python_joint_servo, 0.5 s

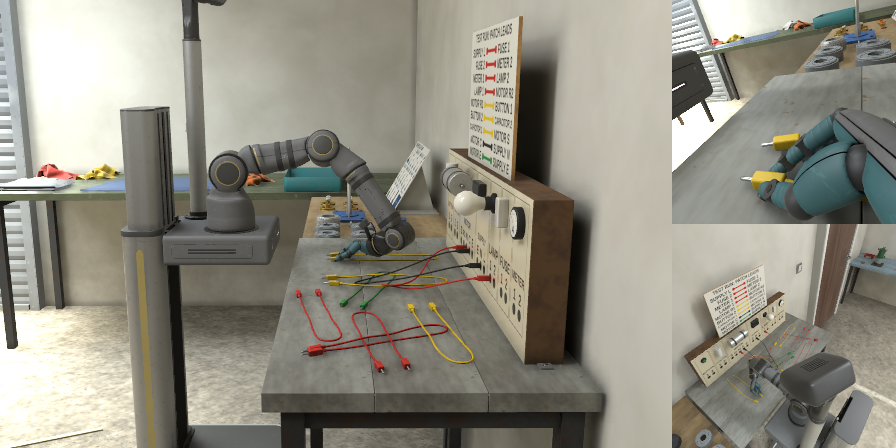R joints -5 70 -20 76 -136 -103 79, 353 33 9, -85 1 -53, 1 100 0, 0, tips 14 31 104, 14 49 105, 5 35 55. Torso joints 560. Base. Camera 367 -1823 499, -1 98 -21, 100 1 0
arm.servo_j([-0.079, 1.221, -0.346, 1.333, -2.366, -1.793, 1.377])
arm.gripper.move(0.000)
arm.move_thumb(0.014, 0.031, 0.104)
arm.move_index(0.014, 0.049, 0.105)
arm.move_middle(0.005, 0.035, 0.055)
torso.move(0.560)
base.move(0.000, 0.000, 0.000)

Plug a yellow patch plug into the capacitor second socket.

arm.servo_j([-0.097, 1.122, -0.363, 1.400, -2.380, -1.825, 1.390])
arm.move_thumb(0.017, 0.060, 0.088)
arm.move_index(0.019, 0.020, 0.088)
arm.move_middle(0.004, 0.034, 0.054)
